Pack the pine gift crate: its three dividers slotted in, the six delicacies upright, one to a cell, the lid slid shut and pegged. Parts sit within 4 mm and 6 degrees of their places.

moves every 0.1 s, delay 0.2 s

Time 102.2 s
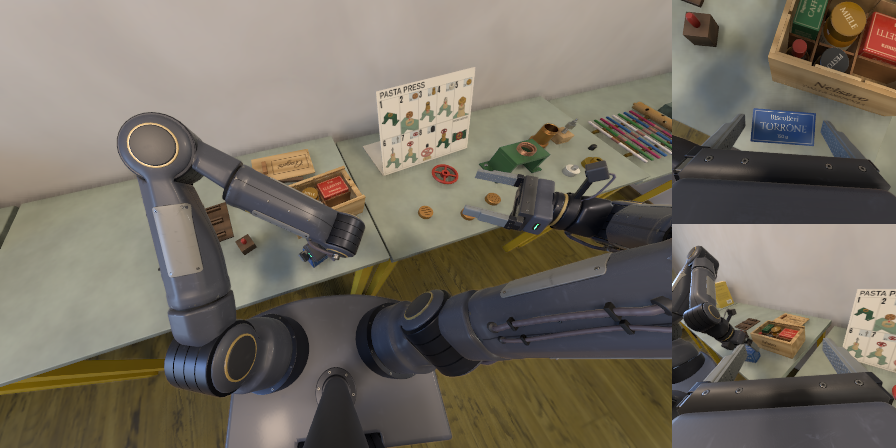C560 R570592327415521549551506586110e573529261 L485645320472590534577500563110e433557316

hold
hold
hold
L499493499
L499484499e493494494
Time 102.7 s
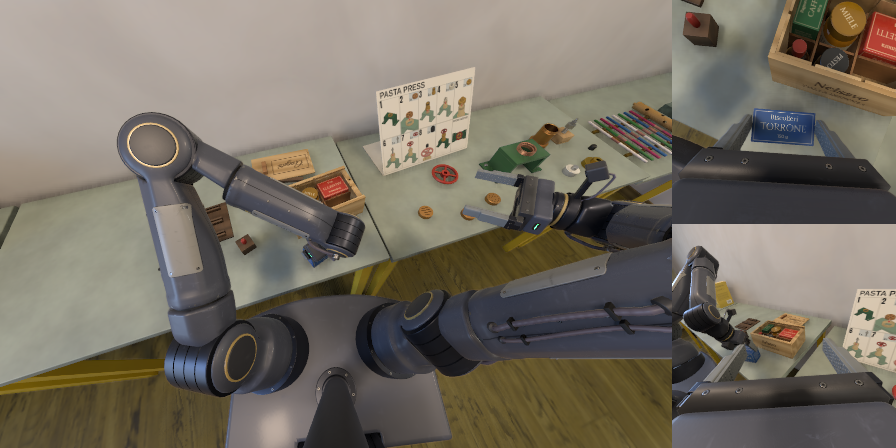C560 R570592327415521549551506586110e573529261 L485645320472590534577500563091e433557316

L501469502e489489488
L502458507501501500500e487484483
L505455515500503500500e489486485
L510457524500505500500e493492491
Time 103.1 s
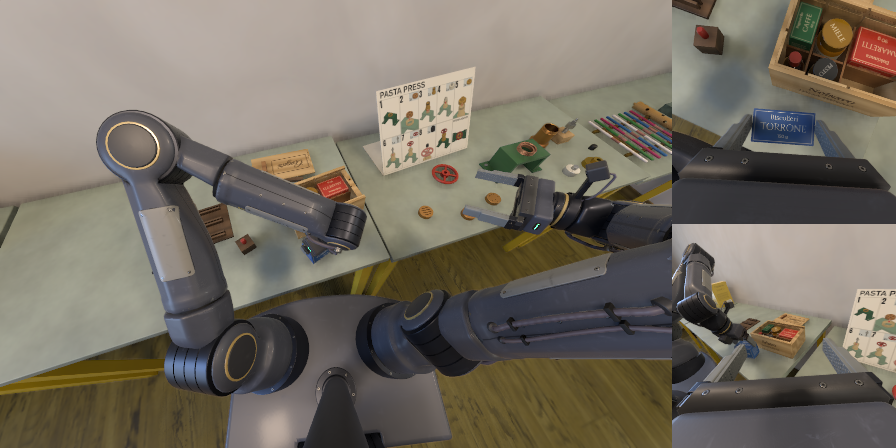C560 R570592327415521549551506586110e573529261 L485633321472590534578500563091e429553311

L514466535500506500500
L517475543500507500500
L518486546501507500500
L519493547501508500500e513515516
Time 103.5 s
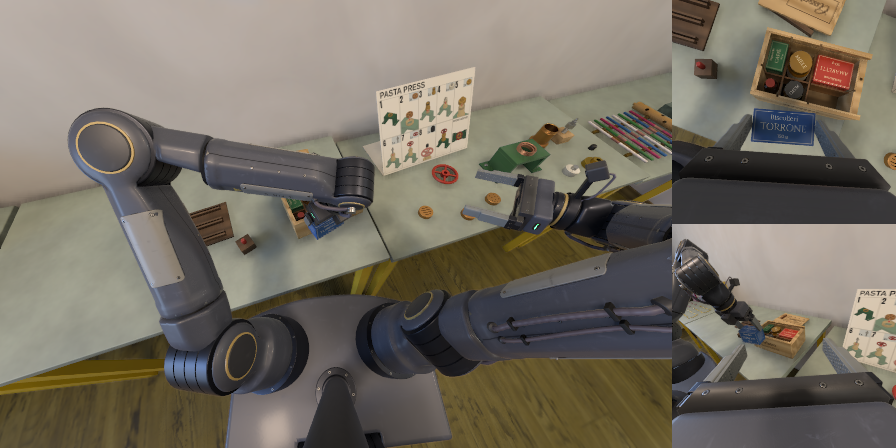C560 R570592327415521549551506586110e573529261 L490619334475590535582501557091e428551310

L519500546501508500500e514518518
L517506541501507499500e514517516
L511510528501505499500
L505511512
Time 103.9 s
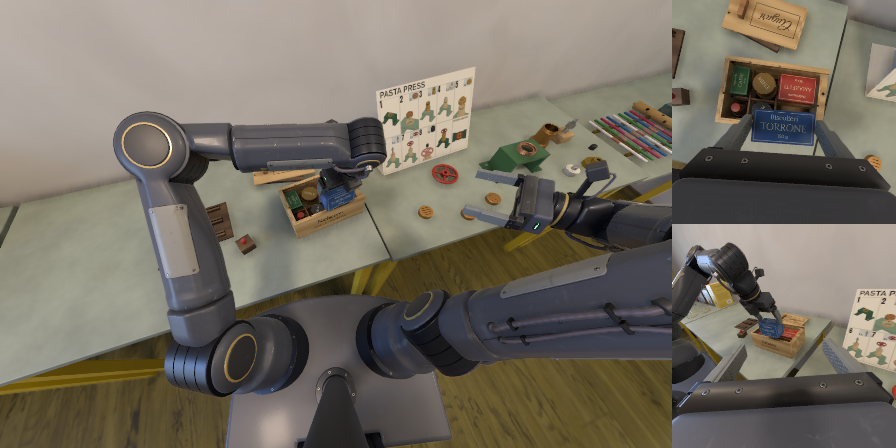C560 R570592327415521549551506586110e572529261 L498617354479590538588501548091e433557316

L502507503
L500502500
hold
hold
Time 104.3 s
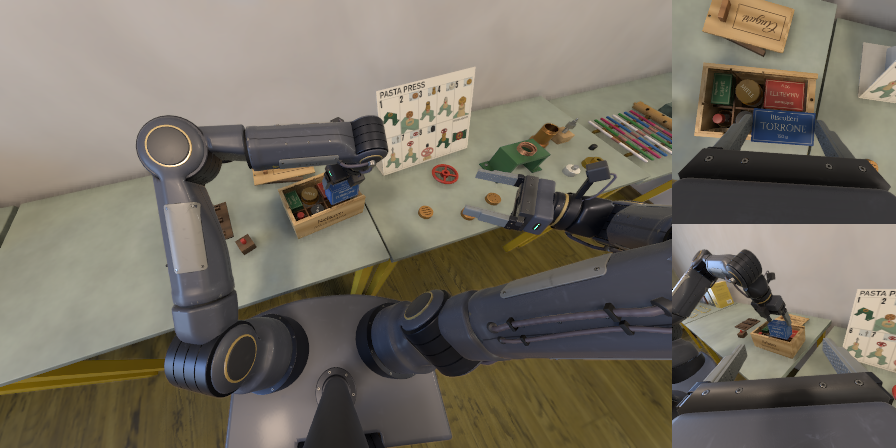C560 R570592327415521549551506586110e572529261 L500621360481590539589500545091e436561319

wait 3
L499502499
L499506499
L499510499
L499512499
L499515499
